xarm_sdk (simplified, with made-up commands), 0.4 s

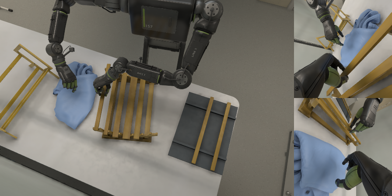R 355 -452 851, 39 -19 -90, 44 90 0, 34, tips 15 13 125, 15 80 125, 6 43 75, -10 40 67, -21 39 60. L 371 -248 882, 43 2 -90, -12 99 -3, 7, tips 15 -31 124, 15 -60 126, 6 -45 63, -10 -43 56, -22 -41 51. Base. Camera 889 120 2009, -43 -10 -90, -21 98 -1
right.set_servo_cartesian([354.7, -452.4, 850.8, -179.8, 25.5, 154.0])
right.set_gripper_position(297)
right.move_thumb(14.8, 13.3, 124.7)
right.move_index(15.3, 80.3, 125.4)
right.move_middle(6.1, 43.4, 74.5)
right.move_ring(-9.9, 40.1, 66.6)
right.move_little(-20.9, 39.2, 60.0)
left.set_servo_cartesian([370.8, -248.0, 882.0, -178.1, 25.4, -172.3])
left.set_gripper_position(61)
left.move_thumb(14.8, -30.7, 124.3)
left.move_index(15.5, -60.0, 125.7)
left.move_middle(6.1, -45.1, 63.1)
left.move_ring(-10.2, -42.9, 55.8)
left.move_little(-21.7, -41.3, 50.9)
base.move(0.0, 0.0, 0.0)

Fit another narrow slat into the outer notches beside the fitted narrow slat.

right.set_servo_cartesian([354.6, -452.5, 850.8, -179.8, 25.5, 154.0])
right.set_gripper_position(292)
right.move_thumb(14.9, 13.4, 124.7)
right.move_index(15.4, 80.5, 125.5)
right.move_middle(6.1, 43.4, 74.8)
right.move_ring(-10.0, 40.2, 65.8)
right.move_little(-21.0, 39.5, 59.3)
left.set_servo_cartesian([372.4, -247.6, 866.6, -178.0, 26.3, -172.0])
left.set_gripper_position(0)
left.move_thumb(16.8, -48.5, 118.6)
left.move_index(18.9, -41.8, 118.7)
left.move_middle(6.1, -45.2, 63.1)
left.move_ring(-10.3, -43.2, 55.6)
left.move_little(-21.3, -41.3, 50.9)
